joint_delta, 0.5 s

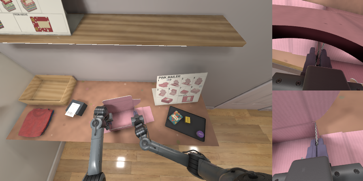R joints -1 13 -55 88 47 -32 18, 462 -76 50, 82 -2 -57, -4 -100 -1, 6. L joints 7 -4 -7 85 -12 -102 18, 435 152 54, -16 1 -99, -4 -100 0, 14. Torso joints 742. Base. Camera 224 -18 878, 47 -13 -87, -27 -96 0

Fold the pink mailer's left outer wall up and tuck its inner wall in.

R502499499483496507505494 L425528542662479555460500 B500500500
